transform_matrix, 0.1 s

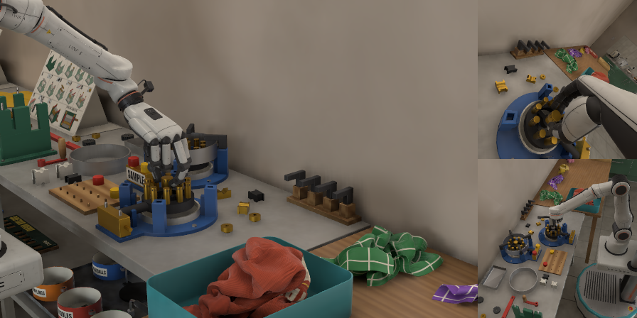R 561 -53 907, 1 -3 -100, 23 -97 3, 34, tips 21 39 176, 33 94 178, 9 94 178, -14 57 94, -30 55 85. Base. Camera -455 -1437 1513, 64 70 -31, 74 -68 -1
matrix: 0.973 0.231 0.007 0.561 0.231 -0.973 -0.028 -0.053 0.000 0.028 -1.000 0.907; gripper: 0.034; thumb: 0.021 0.039 0.176; index: 0.033 0.094 0.178; middle: 0.009 0.094 0.178; ring: -0.014 0.057 0.094; little: -0.030 0.055 0.085
base: 0.000 0.000 0.000

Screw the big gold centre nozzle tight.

matrix: 0.800 0.599 0.028 0.559 0.600 -0.800 -0.027 -0.053 0.006 0.039 -0.999 0.907; ring: -0.014 0.057 0.093
